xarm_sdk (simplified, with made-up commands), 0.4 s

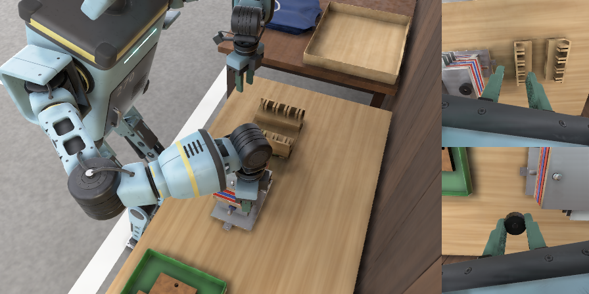R 566 -251 215, 0 -1 -100, -24 97 -1, 29. L 428 94 272, 0 0 -100, 31 95 0, 36. Base. Camera 714 -720 1005, -27 59 -77, 92 39 -2
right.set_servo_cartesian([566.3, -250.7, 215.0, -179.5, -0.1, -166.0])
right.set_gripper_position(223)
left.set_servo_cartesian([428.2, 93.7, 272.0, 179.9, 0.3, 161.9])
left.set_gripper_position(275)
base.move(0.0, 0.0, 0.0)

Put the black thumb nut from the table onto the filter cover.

right.set_servo_cartesian([510.9, -196.1, 225.6, -179.9, -0.5, -136.7])
right.set_gripper_position(93)
left.set_servo_cartesian([428.2, 93.9, 272.0, 179.9, 0.3, 161.9])
